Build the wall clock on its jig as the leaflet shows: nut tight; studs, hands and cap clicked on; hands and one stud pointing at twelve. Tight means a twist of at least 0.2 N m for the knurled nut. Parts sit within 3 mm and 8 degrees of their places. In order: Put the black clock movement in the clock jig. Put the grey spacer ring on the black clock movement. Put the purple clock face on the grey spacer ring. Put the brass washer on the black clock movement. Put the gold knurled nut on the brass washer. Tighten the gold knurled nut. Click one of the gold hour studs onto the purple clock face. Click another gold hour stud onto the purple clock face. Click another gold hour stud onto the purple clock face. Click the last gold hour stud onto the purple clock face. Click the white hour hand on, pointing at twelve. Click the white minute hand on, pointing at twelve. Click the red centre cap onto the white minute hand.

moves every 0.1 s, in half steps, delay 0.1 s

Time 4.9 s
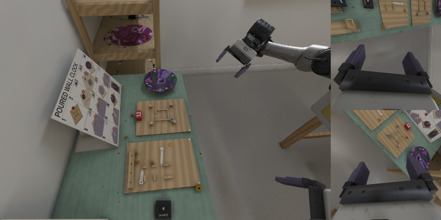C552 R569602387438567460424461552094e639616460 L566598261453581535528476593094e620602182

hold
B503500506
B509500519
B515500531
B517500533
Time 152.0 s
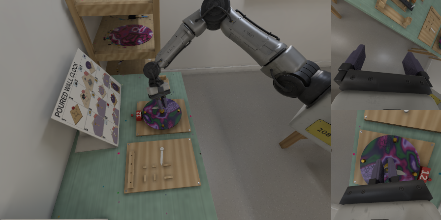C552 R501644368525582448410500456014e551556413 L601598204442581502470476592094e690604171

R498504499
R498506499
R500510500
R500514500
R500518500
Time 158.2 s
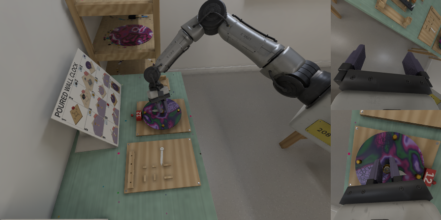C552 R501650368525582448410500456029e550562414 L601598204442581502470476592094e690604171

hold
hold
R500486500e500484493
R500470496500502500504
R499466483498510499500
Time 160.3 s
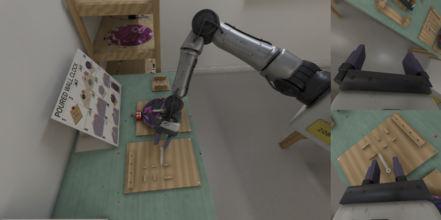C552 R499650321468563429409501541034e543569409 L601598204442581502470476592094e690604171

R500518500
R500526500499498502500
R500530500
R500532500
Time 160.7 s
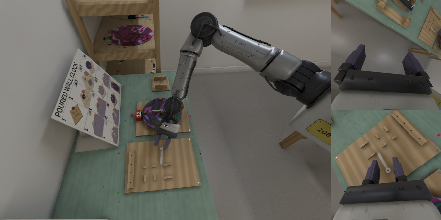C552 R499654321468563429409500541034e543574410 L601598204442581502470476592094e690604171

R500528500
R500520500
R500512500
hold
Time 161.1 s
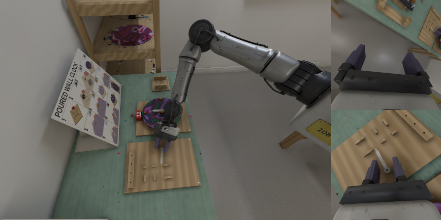C552 R499659320468563429409500541034e542579410 L601598204442581502470476592094e690604171

hold
hold
R500500500500500500466
hold
hold
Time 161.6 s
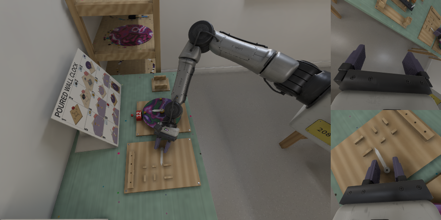C552 R499660321468563429409500541034e542579410 L601598204442581502470476592094e690604171

hold
hold
hold
hold
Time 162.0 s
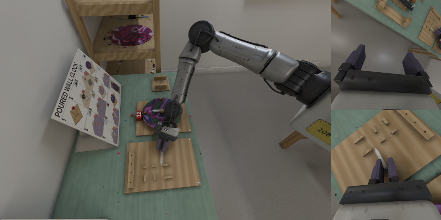C552 R499660321468563429409500541014e542579410 L601598204442581502470476592094e690604171

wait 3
R500486504500504500500
R498474511500508500500
R497468521500518500500
R497468536500530500500
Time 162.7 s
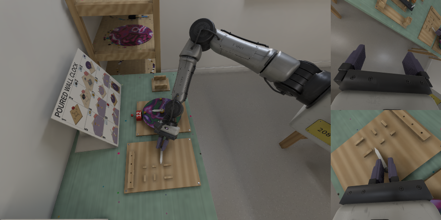C552 R498656322465563430411500545014e544575412 L601598204442581502470476592094e690604171

R496470549500542500500
R496476561500552500500
R494480569500558500500
R494480571500560500500
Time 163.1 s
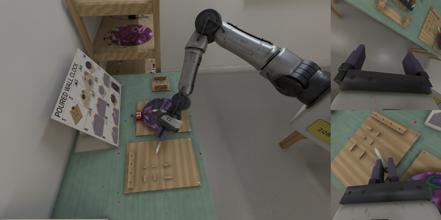C552 R497650334444562446431500572014e550569417 L601598204442581502470476592094e690604171

R497480575501562498500
R496482577503562499500
R496482577502562501500
R499480576500562500500
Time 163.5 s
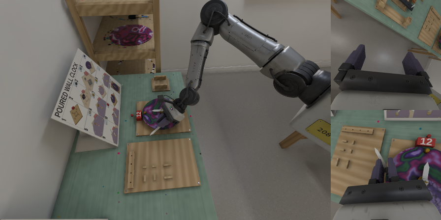C552 R496646350426563477470500596014e553561418 L601598204442581502470476592094e690604171

R501482573500560500500
R502484571500558500500
R502492562503550499500
R501500549503540499500
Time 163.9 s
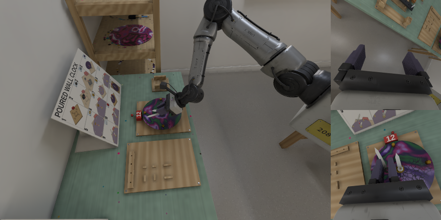C552 R497642366423563510514501599014e555558417 L601598204442581502470476592094e690604171

R500508531500528500500
R500510516500516500500
R500508507
hold
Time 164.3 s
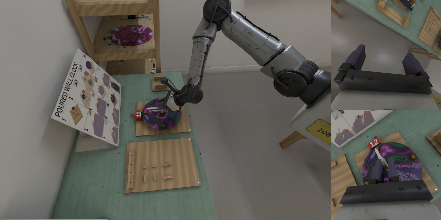C552 R497643372426563524531500595014e554560418 L601598204442581502470476592094e690604171

hold
hold
R498500499
R497502501
R499506502
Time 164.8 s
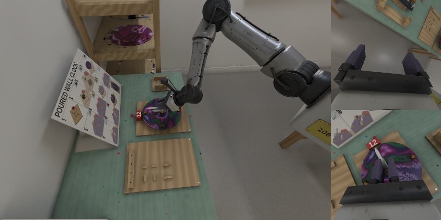C552 R496644372426563524531500595014e554560418 L601598204442581502470476592094e690604171

R500508500
R500508500
R500508500
hold
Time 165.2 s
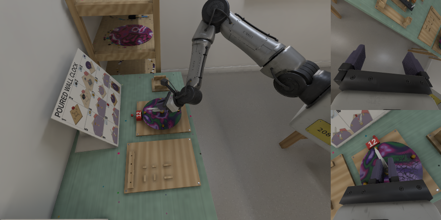C552 R496645372426563524531500595014e553562418 L601598204442581502470476592094e690603171

hold
R500506500500500500500
hold
hold
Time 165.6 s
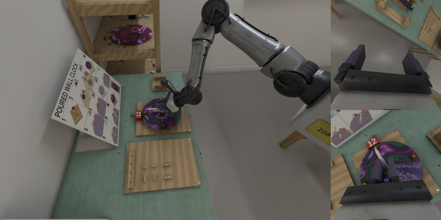C552 R496646372426563524531500595014e553563418 L601598204442581502470476592094e690604171

R499502502
R499504502
R500506500
R500506500
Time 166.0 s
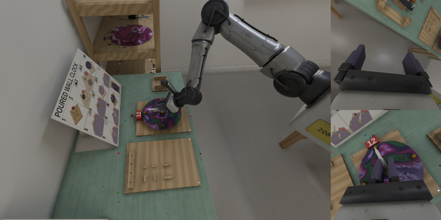C552 R496646372426563524531500595014e553563418 L601598204442581502470476592094e690604171

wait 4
R501506498
R498506499
hold
R500506500
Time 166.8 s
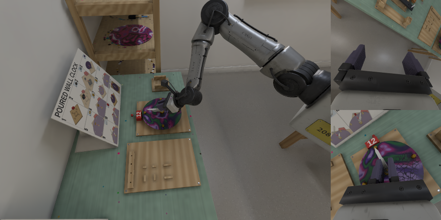C552 R496646372426563524531500595014e553563418 L601598204442581502470476592094e690604171

hold
R500504500
hold
R502506501
R499506502
hold
R498506503
R500504504
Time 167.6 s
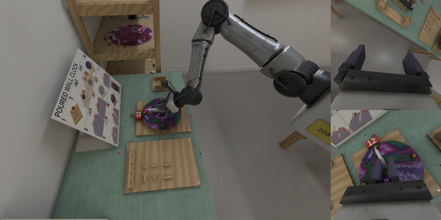C552 R497646372426563524531500595014e553563418 L601598204442581502470476592094e690604171

hold
R501506505
R501506503
R502506501
hold
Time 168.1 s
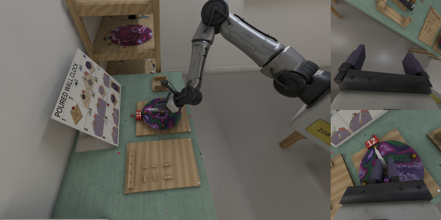C552 R497646373426563524531500595014e553563418 L601598204442581502470476592094e690604171

R503506499
R502506497
R499504497
R499502502
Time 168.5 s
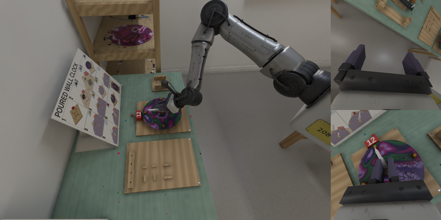C552 R497647372426563524531500595014e553564418 L601598204442581502470476592094e690604171

R498502503
R499504502
R500506500
R500508500
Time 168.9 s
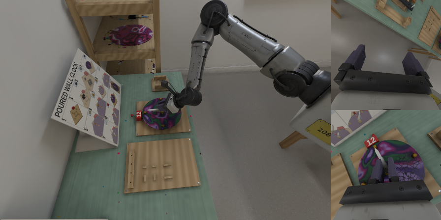C552 R497647373426563524531500595014e553564418 L601598204442581502470476592094e690603171

R500508500500500500500
hold
R502508501500500500500
hold
R502506501
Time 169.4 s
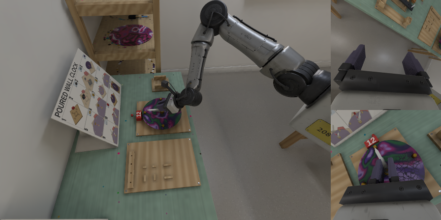C552 R497647373425562524531500595014e553565419 L601598204442581502470476592094e690604171

hold
R501500498500500500500
hold
R500502500
hold
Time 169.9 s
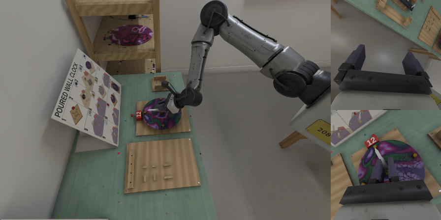C552 R497647372425562524531500595014e553565419 L601598204442581502470476592094e690604171

hold
R502504501
R500508500
R500514500501500498500
R503520499
R503522499499500497500
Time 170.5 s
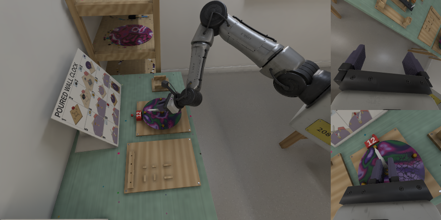C552 R497648372425562525531500595014e553566419 L601598205441581502470476592094e690603171

R501522498
hold
hold
R501516498
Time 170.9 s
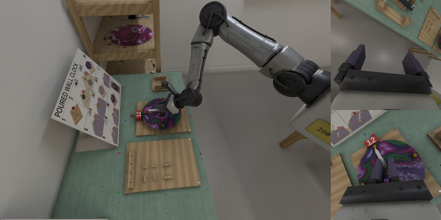C552 R497648372425562525531499595014e553566419 L601598205441581503470476592094e690604171

R501510498
R501504498
R501500498
hold
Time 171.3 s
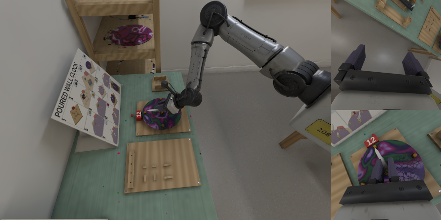C552 R497648372426562524531500595014e553565418 L601598204442581502470476592094e690604171

R500498500
hold
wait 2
R500500500
R500502500500500500516
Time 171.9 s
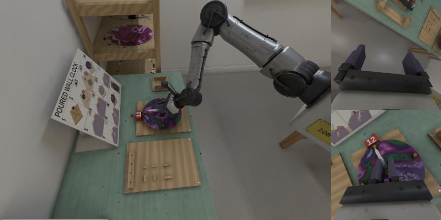C552 R497648372426563524531500595014e553565418 L601598204442581502470476592094e690604171

hold
hold
hold
hold
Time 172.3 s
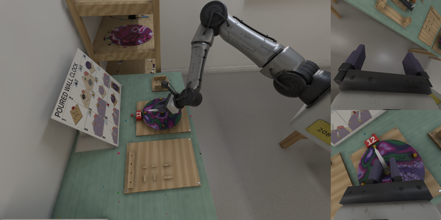C552 R497648372426563524531500595030e553565419 L601598204442581502470476592094e690604171

hold
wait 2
R500486500
R497472501500502500488
R487466502500510500500
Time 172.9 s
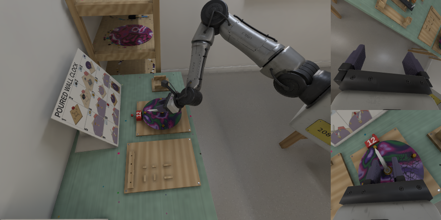C552 R497645372426563525532500595030e553562418 L601598204442581502470476592094e690604171

R477470503500518500500
R463484503502530501500
R454498503501538503500
R463506503499534502500e491638518
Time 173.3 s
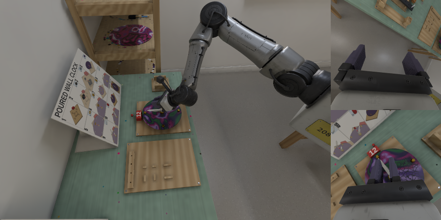C552 R489641373432562540550500586018e551572419 L601598204442581502470476592094e690604171

R473506507500526500500e509666520
R479508508502522501500e517678506
R479512504502520501500e509644485
R478508498501520503500
